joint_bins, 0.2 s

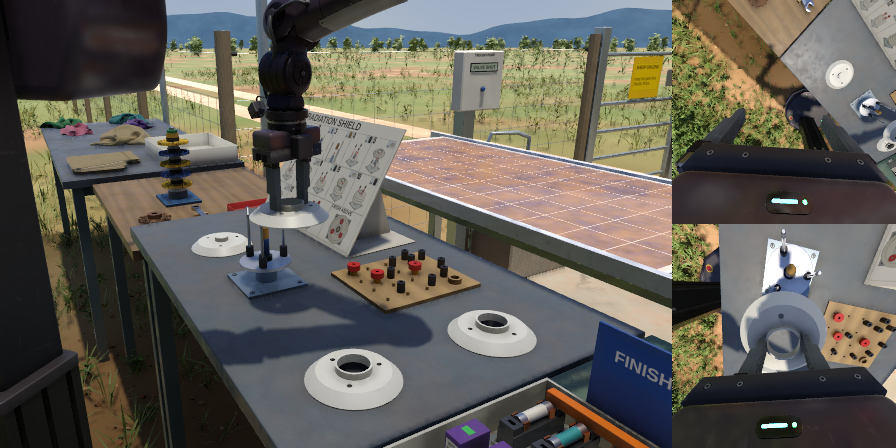R joints 88 63 -110 135 -75 -16 94, 296 -217 188, 0 0 -100, 91 -40 0, 50. L joints -26 136 32 104 -76 39 132, 461 316 444, 0 0 -100, 0 -100 0, 110. Torso joints 909. Base. Camera -511 -593 440, 89 32 -32, 34 -94 0

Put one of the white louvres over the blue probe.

140 86 124 108 133 143 124 106 130 127 128 130 127 128 129 255 127 128 128 128
